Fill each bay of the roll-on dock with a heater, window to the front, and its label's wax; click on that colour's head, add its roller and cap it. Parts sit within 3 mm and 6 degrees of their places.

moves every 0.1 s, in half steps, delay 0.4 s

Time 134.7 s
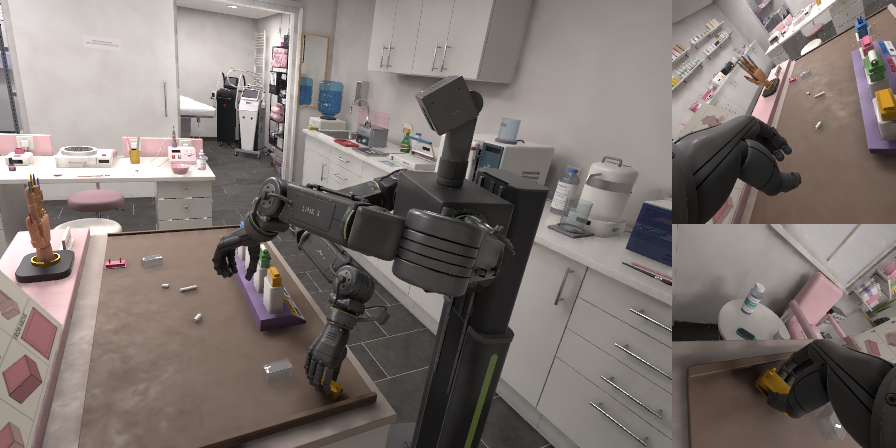C520 R514644408501600500455500411017t514524604i517555606m503554605r490552602l477551592e492591498 L465597424500600500591500459024t512479605i518443605m503442606r490442602l477440592e541548363

R443410594500526500500t499520493i500488496e490376588
R443410594502528500500e502374586
R443410594502528500500e513378593
R443410594502528500500e521398594
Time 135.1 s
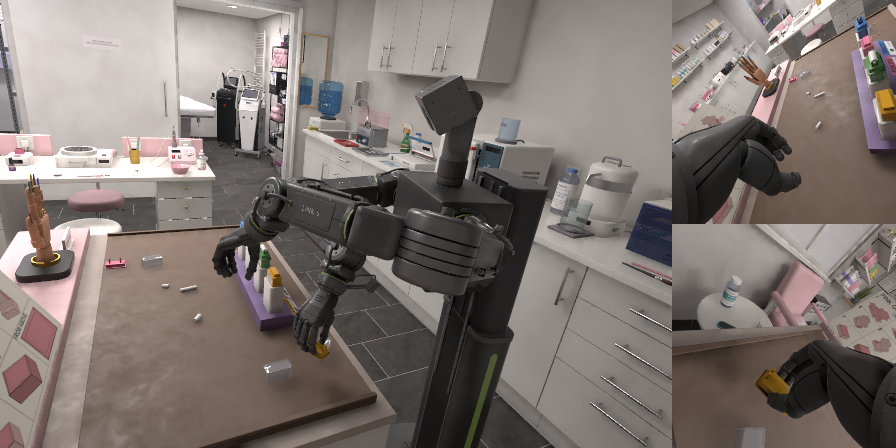C520 R504629424500600499442499419017t514524604i517555605m503554605r489553602l477551592e485574513 L465597425500600500591500459024t512479605i518443605m503442606r490442602l477440592e541548363

R443422594500528500500t499519494i499489497m501494498e524426599
R443442594500528500500
R443474594500526500500t499518494
R442504592500526500500t499517494m500495498
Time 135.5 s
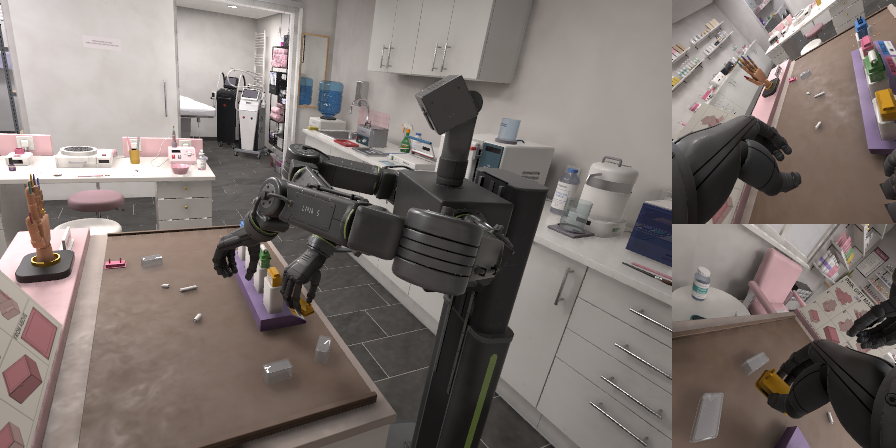C520 R494615439499600499430499429018t513524604i518554605m503554605r489553602l477551592e486554529 L465597425500600500591500459024t512479605i518443605m503442606r490442602l477440592e541548363

R449524585500524500500t499516495i500490497 L504510501500504500500
R458530571502520500500t498515495i500491497m500496498 L511530498500508500500
R471522549502514500500 L522554492500516500500
R484512527t499516495 L538576486500528500500
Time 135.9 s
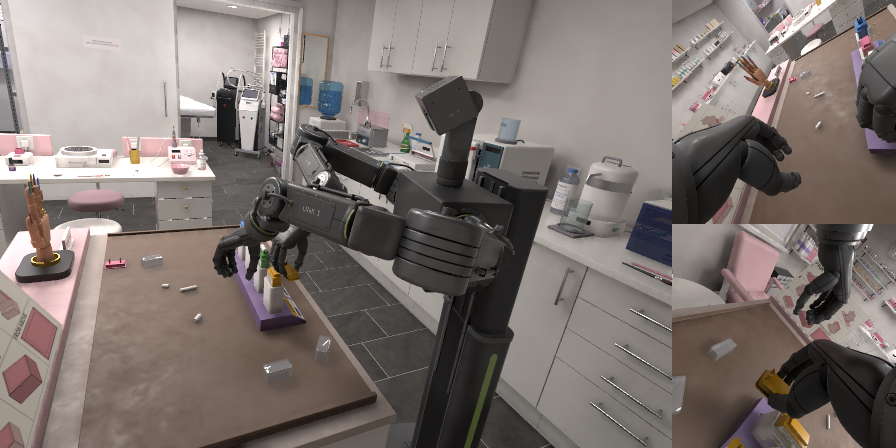C520 R486606452499600499421498439018t513524604i517554606m504554605r489553602l477551592e489550541 L465597425500600500591500459024t512479605i518443605m503442606r490442602l477440592e541548363

Rt500520493i500489496m500495498 L551592480500540500500t500505500i500495500m501495500r500495500l500495500
R500500502500502502500t500521492 L558598476500546500500t500510500i500489500m501489500r500489500l500489500e536556465
R502498500t501522492 L563600474500548500500t500511500i500489500r500489500e537554469
L562600476500548500500e534550474
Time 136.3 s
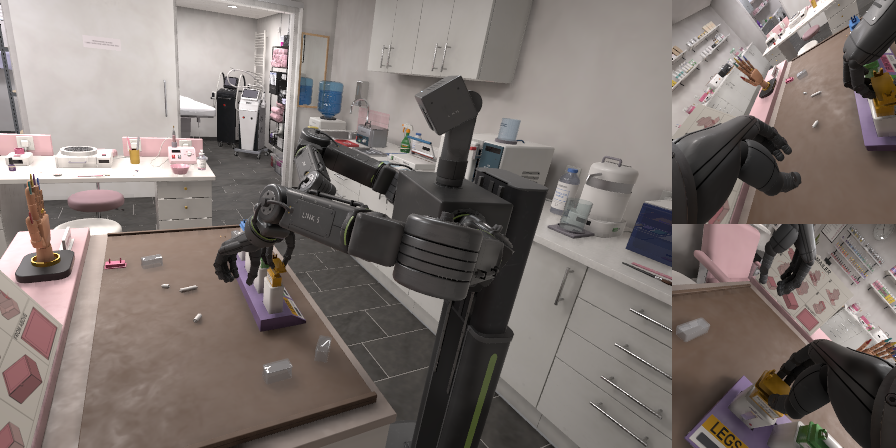C520 R478611465499600499414499449018t512523604i517554605m503554605r489553602l477551592e491554553 L467602424500600500589500454024t512479605i518443605m503442606r490442602l477440592e542553360

L562598478500548500500m500497499
L560594478500548500500t500501500
L554580479500544500500
L545558483500536500500
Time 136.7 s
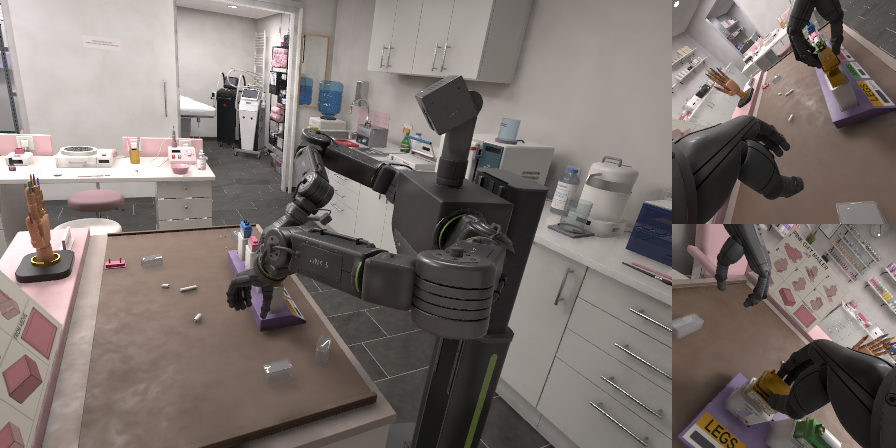C520 R477611466499600499413498450017t512524604i518554605m503554605r489553603l477551592e491554553 L475617420500600500576500435040t512487605i518434605m504434606r490433602l477431592e547560356

L531534490500524500500
L517516495
hold
hold
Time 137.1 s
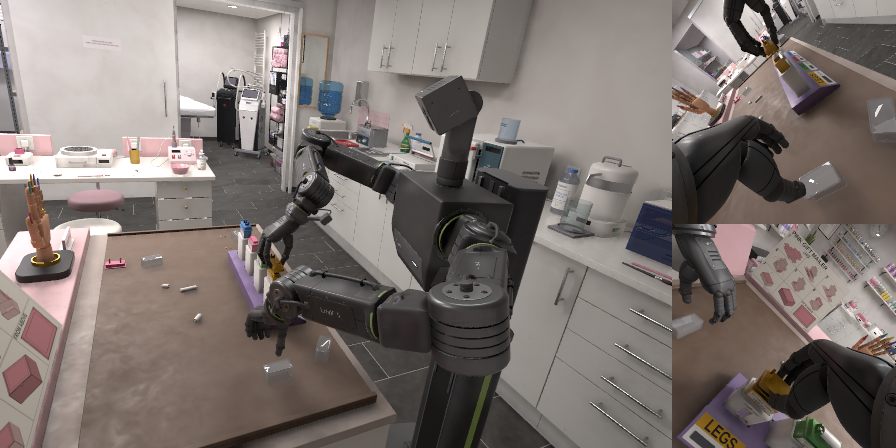C520 R477611466498600499413498450017t512524604i518554605m503554605r489553603l477551592e491554553 L485633416500600500556500417047t512491605i518431605m504431605r490431602l477429592e553568352

hold
hold
R500502502
R500506502500500498500
